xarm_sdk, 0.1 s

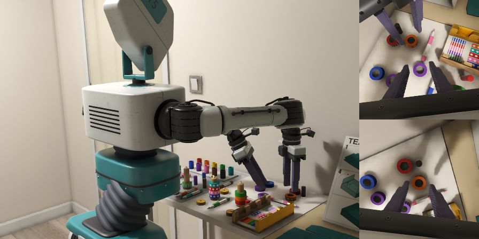R 586 -223 54, 0 0 -100, -50 -87 0, 52. L 520 -141 59, 25 -43 -87, -87 -50 0, 52. Base. Camera -676 -1018 618, 65 73 -20, 74 -67 -4
right.set_servo_cartesian([585.6, -222.9, 54.4, -179.8, 0.1, -30.1])
right.set_gripper_position(346)
left.set_servo_cartesian([519.6, -141.1, 59.3, 180.0, -29.7, -60.0])
left.set_gripper_position(345)
base.move(0.0, 0.0, 0.0)

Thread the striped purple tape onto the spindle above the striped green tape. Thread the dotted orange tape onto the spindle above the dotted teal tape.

right.set_servo_cartesian([585.6, -223.0, 49.9, -179.8, 0.1, -30.0])
left.set_servo_cartesian([519.4, -141.2, 54.7, 180.0, -29.7, -59.9])
